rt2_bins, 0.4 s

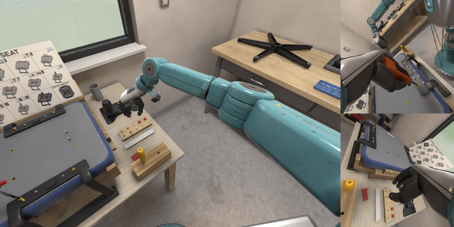R 543 79 293, 0 0 -100, 14 99 0, 26, tips 15 26 124, 24 67 126, 6 67 125. L 290 425 383, -1 0 -100, -50 87 0, 35, tips 14 -21 124, 23 -71 125, 5 -72 125. Base. Camera 120 -11 744, 66 -9 -75, -14 -99 0

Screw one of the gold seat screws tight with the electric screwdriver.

0 128 128 128 128 128 128 188 128 128 128 128 128 128 128 128 128 125 125 128 128 128 128 200 128 128 128 128 128 128 128 128 128 128 128 128
